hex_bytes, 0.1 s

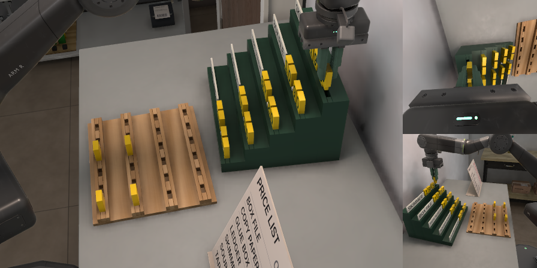R 191 670 796, -1 100 0, -100 -1 -9, 11. Base. Camera 901, -5 72 69, 100 6 0

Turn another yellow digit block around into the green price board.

8007FB833800800800FFF800800800
